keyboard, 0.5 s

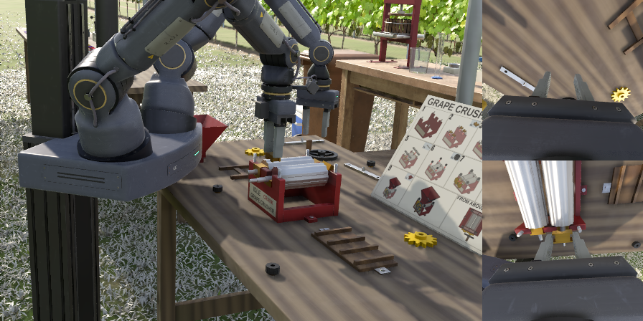R 87 360 1373, -1 100 -1, 40 0 -92, 37. L 225 391 1717, -1 100 -1, -90 0 44, 44. Base. Camera 519, 1 27 96, 100 -4 0

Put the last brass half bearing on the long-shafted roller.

R> f8 x37 L> d1 f13 w149 q19
